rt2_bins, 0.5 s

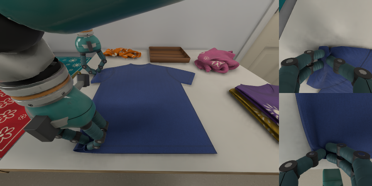R 290 117 818, 0 0 -100, 1 -100 0, 0, tips 0 -8 141, 12 8 143, -12 9 144. L 606 199 817, 1 2 -100, 50 -87 -1, 2, tips 0 9 142, 12 -10 144, -12 -10 144. Base. Head 0 42. Camera 192 0 1049, 74 0 -67, 0 -100 0

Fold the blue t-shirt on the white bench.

0 128 126 128 128 128 128 240 128 130 128 128 127 128 128 126 128 130 125 128 128 128 128 245 128 125 128 128 131 128 128 131 128 128 128 128 128 128
